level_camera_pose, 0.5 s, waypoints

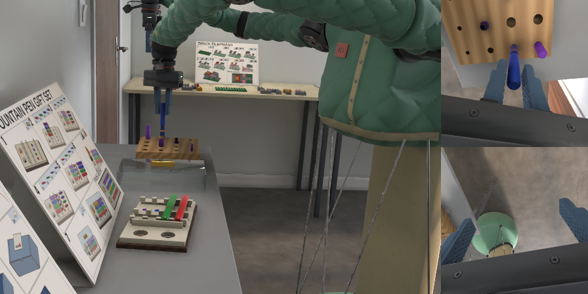R -248 117 1819, 0 100 0, -8 0 100, 110. L -161 281 1499, 0 100 0, -97 0 26, 21. Camera 422, 1 25 97, 100 -5 0
R438529705500600500492500600110 L460570625500600500403500526021

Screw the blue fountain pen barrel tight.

R438529705500600500491500600110 L460570625501600500401501487021
